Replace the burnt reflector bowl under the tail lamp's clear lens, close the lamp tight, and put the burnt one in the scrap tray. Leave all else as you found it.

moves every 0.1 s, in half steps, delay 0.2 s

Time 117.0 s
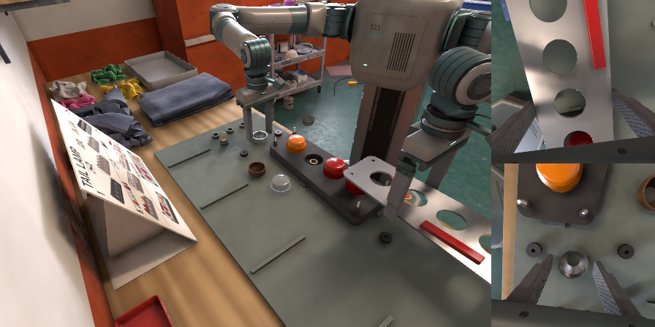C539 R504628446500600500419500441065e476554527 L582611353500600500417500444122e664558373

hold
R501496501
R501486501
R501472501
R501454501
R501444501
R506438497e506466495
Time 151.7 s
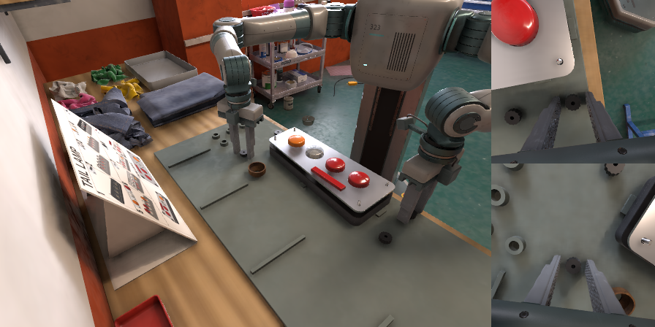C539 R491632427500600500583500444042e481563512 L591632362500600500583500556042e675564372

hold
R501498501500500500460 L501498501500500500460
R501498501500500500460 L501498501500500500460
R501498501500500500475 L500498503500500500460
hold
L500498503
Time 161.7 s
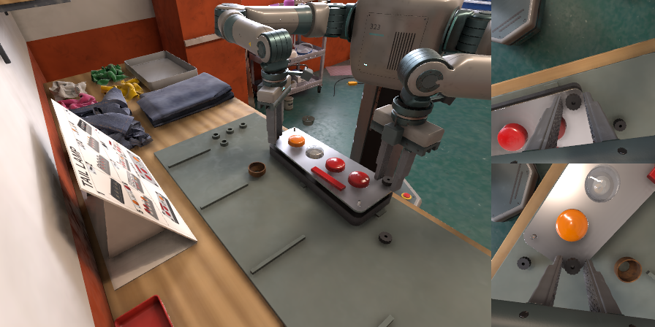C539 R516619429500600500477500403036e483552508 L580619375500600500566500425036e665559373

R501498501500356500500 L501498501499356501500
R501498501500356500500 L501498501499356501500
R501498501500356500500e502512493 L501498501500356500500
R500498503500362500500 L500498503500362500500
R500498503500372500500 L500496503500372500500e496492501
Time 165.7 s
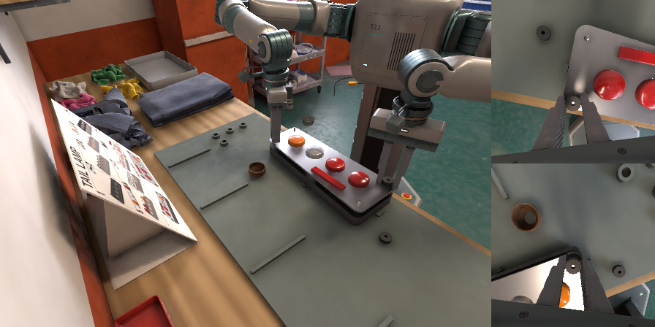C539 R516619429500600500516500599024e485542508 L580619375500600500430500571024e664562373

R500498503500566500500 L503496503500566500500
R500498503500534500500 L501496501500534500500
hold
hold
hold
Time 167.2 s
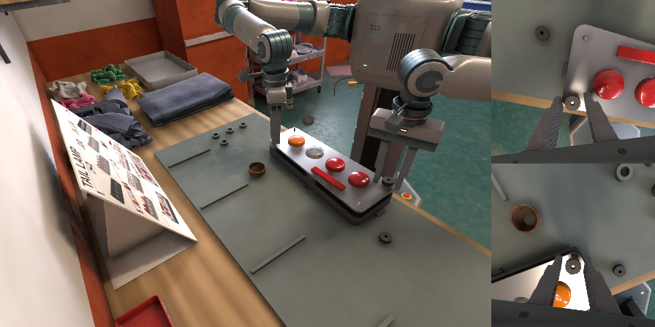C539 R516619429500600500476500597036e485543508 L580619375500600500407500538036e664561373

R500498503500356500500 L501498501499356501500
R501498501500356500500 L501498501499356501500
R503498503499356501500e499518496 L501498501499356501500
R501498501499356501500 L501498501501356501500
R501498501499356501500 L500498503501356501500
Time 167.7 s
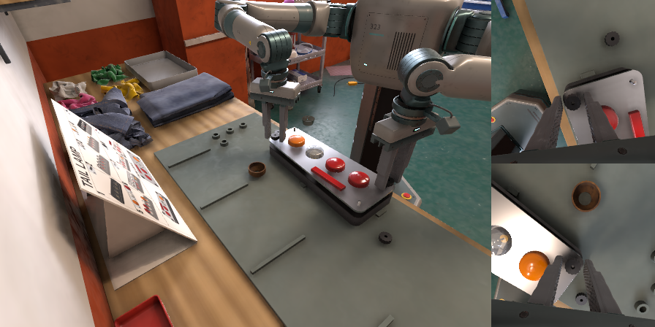C539 R516619429500600500403500526036e484548508 L580619375500600499422500437036e664560373

R501498501501356501500e500514494 L500498503500356500500
R501498501501356501500 L500498503500356500500
R501498501500356500500 L501498501500356500500e496490501
R501500501500356500500e500512494 L501498501499356501500
R500498503500356500500 L501498501500356500500
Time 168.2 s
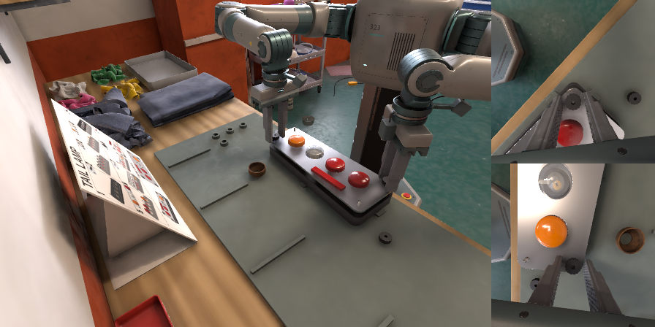C539 R516619429500600500431500428036e484550508 L580619375500600500518500402036e664560373

R500498503499356501500 L503498503500356500500
R501498501499356501500 L501498501500356500500
R501500501500356500500e499516499 L501498501500356500500
R501498501500354500500 L500498503500356500500
R501498501500354500500e500510497 L501498501500354500500
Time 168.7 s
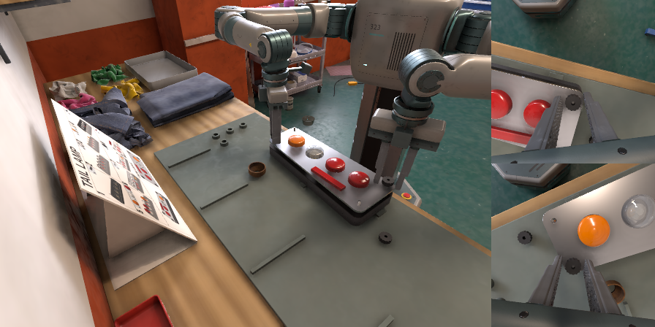C539 R516619429500600500529500404036e483553508 L580619375500600500595500468036e665558373

R501498501500356500500 L501498501500356500500
R501498501500362500500 L501498501500362500500
R501498501500372500500e500510497 L500498503500372500500
R500498503500402500500 L500498503500402500500
R500498503500436500500 L500498503499434499500
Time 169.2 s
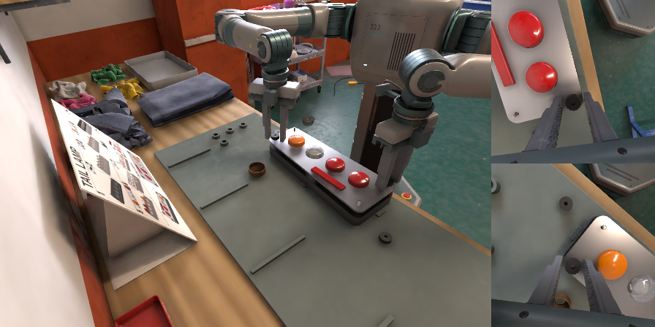C539 R516619429500600500597500477036e483555507 L580619375500600500576500565036e665557373

R500498503500466500500 L501498501499466499500
R501498501
hold
hold
hold
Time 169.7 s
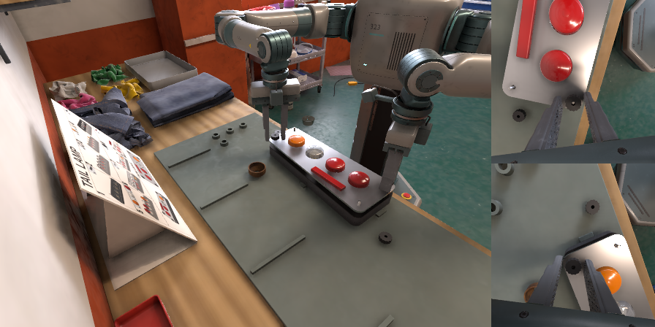C539 R516619429500600500600500507036e483556507 L580619375500600500553500585036e665557373

R501498501500518500464 L501498501500518500464
R501498501500540500500 L500498503500540500500
R501498501500576500500e501494499 L501498501500576500500
R501498501500608500500 L501498501500608500500
R501498501499630501500 L501498501500630500500
R501498501499640501500e501492499 L501498501500640500500
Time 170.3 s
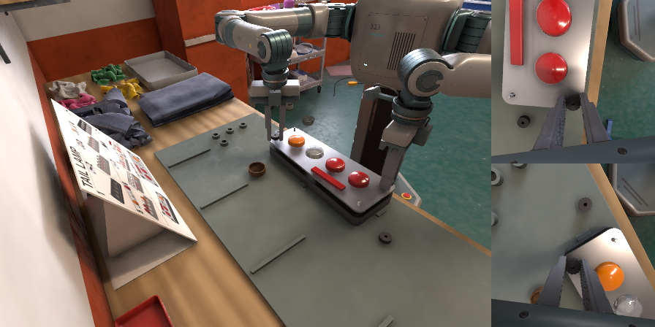C539 R516619429500600500598500478024e483555507 L580619375500600500575500566024e665558373

R501498501500644500500 L501498501500642500500
R501498501500644500500 L500498503500644500500e493500501
R501498501500644500500e503488497 L500498503500644500500
R501498501500644500500 L500498503500644500500
R501498501500644500500 L500498503500644500500
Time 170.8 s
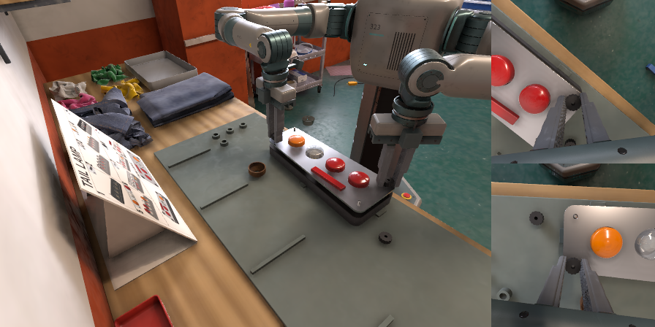C539 R516619429500600500531500405024e483553508 L580619375500600500595500470024e665558373

R501498501500644500500e503488497 L500498503500644500500
R501498501500644500500 L500498503500646500500
R501498501500644500500 L500498503500646500500
R501498501500644500500e503490497 L500498503500644500500
R501498501500644500500 L500498503500644500500
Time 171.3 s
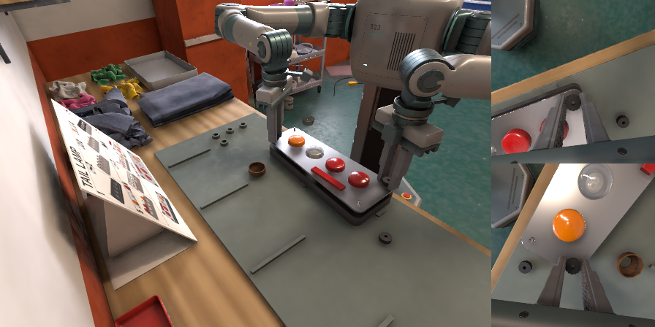C539 R516619429500600500432500427024e484550508 L580619375500600500520500402024e665560373

R501498501500644500500e504486496 L500498503500644500500
R501498501500646500500 L500498503500644500500
R501498501500646500500 L500498503500644500500
R501498501500644500500e504486496 L500498503500644500500
R501498501500644500500 L500498503500644500500
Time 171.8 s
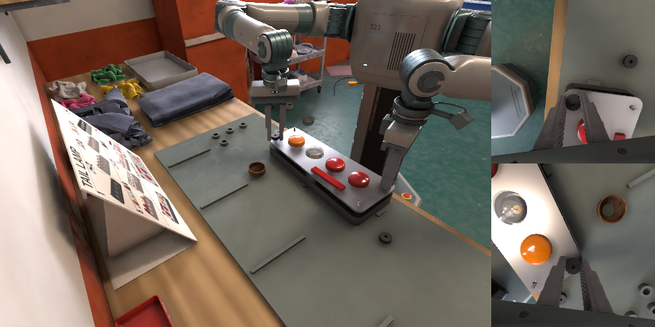C539 R516619429500600500403500524024e484547508 L580619375500600500424500435024e665561373

R501498501500644500500e506480497 L500498503500644500500
R501498501500644500500 L500498503499646499500e493498501
R501498501500644500500 L500498503499646499500
R501498501500644500500 L500498503499644499500
R501498501500638500500e506484495 L500496503500638500500
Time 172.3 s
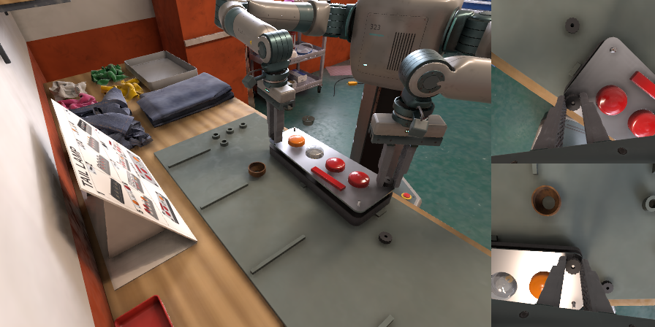C539 R516619429500600500475500597024e485543508 L580619375500600500407500536024e664562373

R500498503500628500500 L500496503500628500500
R500498503499598501500 L500496503500598500500
R500498503499566501500 L500496503500566500500
R500498503500534500500 L500496503500534500500
R501498501500516500500
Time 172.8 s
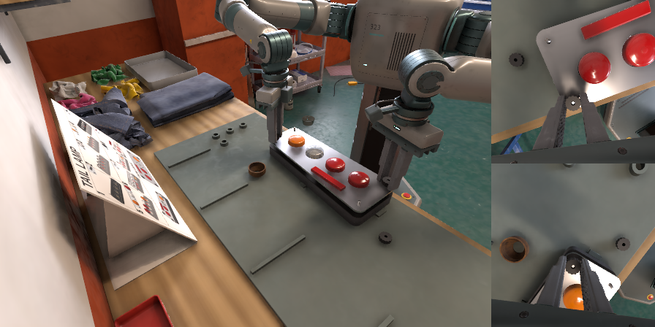C539 R516619429500600500561500580024e486540508 L580619375500600500471500596024e664562373

hold
hold
hold
R500498503500482500515 L501496501500482500514
R500498503500460500512 L500496503500460500512
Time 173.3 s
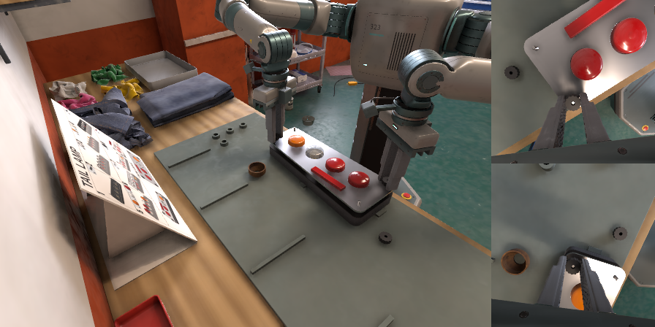C539 R516619429500600500569500572024e486540508 L580619375500600500481500598024e664562373

R500498503500422500500e499512496 L501498501500424500500
R500498503500392500500 L503500503500392500500
R500498503500370500500 L503500503500370500500
R501498501500360500500e496524496 L501498501500360500500
R501498501500358500500 L501498501500358500500
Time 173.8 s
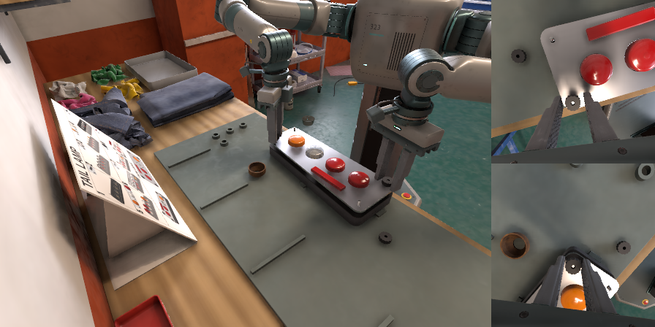C539 R516619429500600500528500596036e485542508 L580619375500600500438500579036e664562373

R501498501500356500500e499516496 L501498501500356500500e497492500
R501498501501356501500 L501498501500356500500
R501498501500356500500 L501498501500356500500
R501498501500356500500e497520497 L501496501500356500500
R500500503500356500500 L500498503499356501500
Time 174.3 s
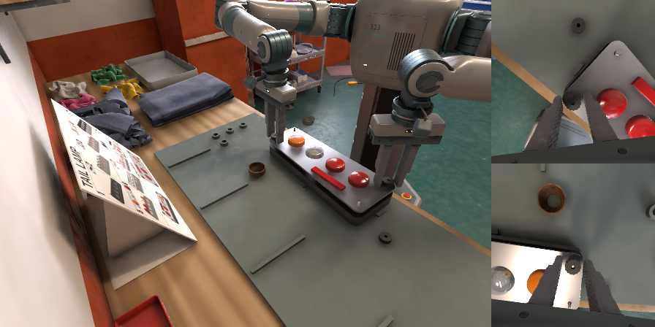C539 R516619429500600500430500571036e484546508 L580619375500600500401500485036e664561373

R501498501499356501500 L500498503499356501500
R501498501499356501500e499516496 L501498501499356501500
R501498501500356500500 L501498501500356500500
R501498501501356501500 L501498501500356500500
R501498501500356500500e500514494 L500498503500356500500e496494501
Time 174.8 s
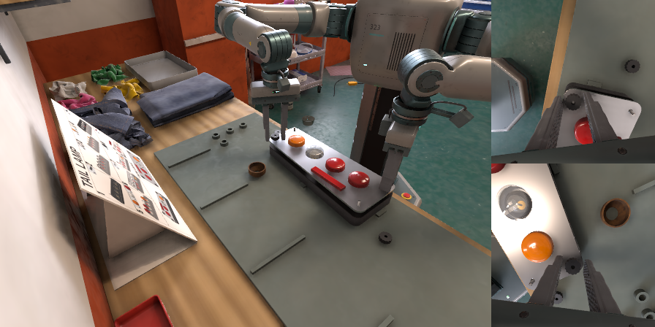C539 R516619429500600499404500473036e484549508 L580619375500600500465500406036e664560373

R501498501499356501500 L500498503500356500500
R500498503499356501500 L501496501499356501500
R501498504499356501500e500514494 L501498501499356501500
R501500501500356500500 L501498501500356500500
R501498501500356500500e502510493 L501498501500356500500
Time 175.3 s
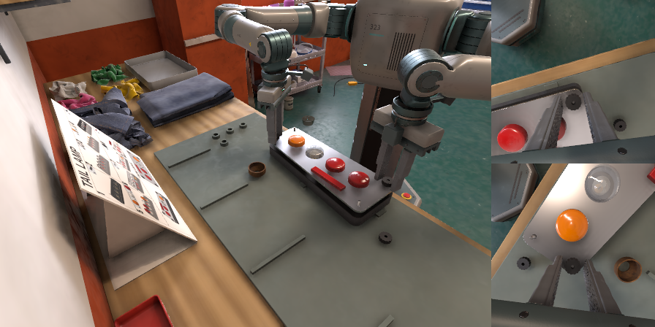C539 R516619429500600500477500403036e483552508 L580619375500600500565500424036e665559373

R501498501500356500500 L501498501500356500500
R501498501500356500500 L501498501500356500500e496492501
R501498501500356500500e502510493 L500498503500356500500
R501498501500362500500 L500496503500360500500
R501498501499372501500 L500498503499372501500
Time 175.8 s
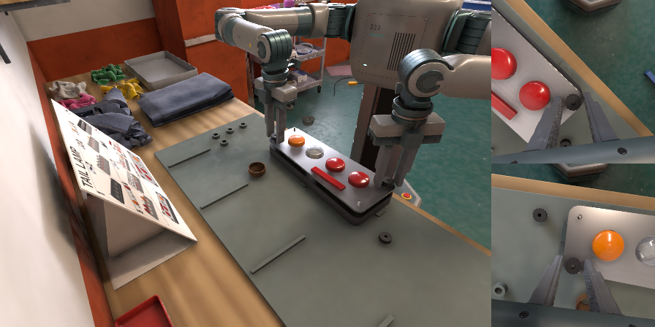C539 R516619429500600500574500433036e483555507 L580619375500600500598500521036e665558373

R500500503499400501500 L501498501500402500500
R500498503500434500500 L501498501500434500500
R500498503500466500500 L501498501500466500500
R501498501
hold
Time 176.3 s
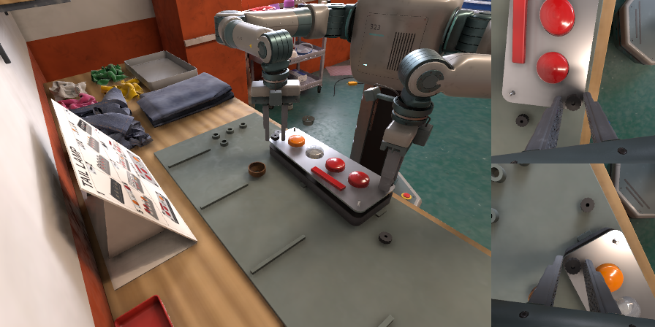C539 R516619429500600500600500503036e483556507 L580619375500600500556500583036e665557373

hold
L501498501500500500500
hold
R501498501500508500464 L501498501500508500464
R501498501500524500500e503494495 L501498501500524500500
R501498501500552500500 L501498501500552500500
R501498501500588500500 L501498501500588500500
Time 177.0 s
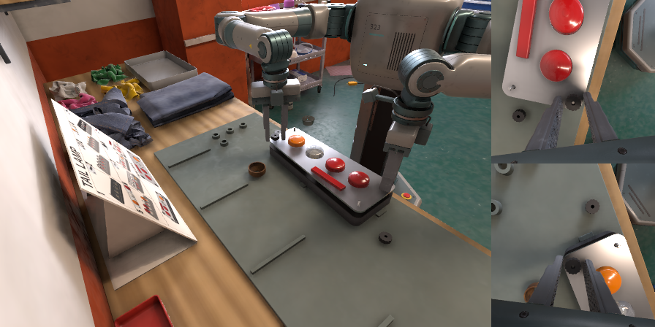C539 R516619429500600500600500504025e483556507 L580619375500600500555500583036e665557373

R501498501500618500500e501494499 L500498503500618500500
R501498501500636500500 L500498503500634500500
R501498501500642500500 L500498503500642500500
R501498501499644499500e501490499 L500498503500644500500e493504501
R501498501499644499500 L500498503500644500500
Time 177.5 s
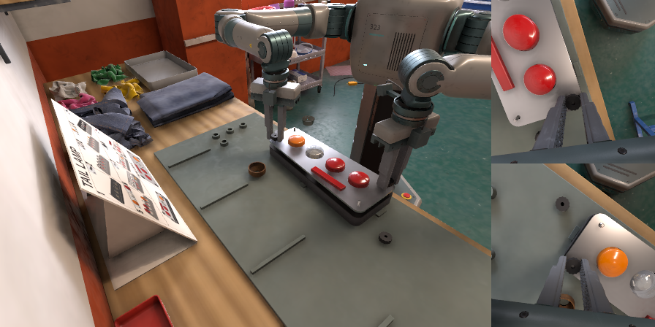C539 R516619429500600500576500436024e483554507 L580619375500600500597500525024e665558373

R501498501499644499500 L500498503500644500500
R501498501499644499500e501492499 L500498503500644500500
R501498501497644500500 L500498503500644500500
R501498501499644501500 L500498503500644500500
R501498501499644501500e503488497 L500498503500644500500
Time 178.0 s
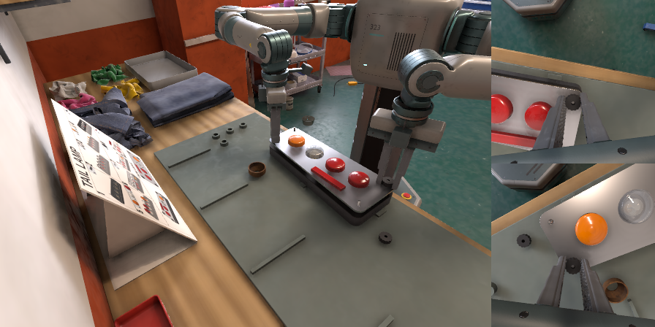C539 R516619429500600500481500402024e484552508 L580619375500600500569500427024e664559373

R501498501499644501500 L500498503500646500500
R501498501500644500500 L500498503500646500500
R501498501500644500500e503486497 L500498503500644500500e497502503
R501498501500644500500 L500498503500644500500
R501498501500644500500 L500498503500644500500
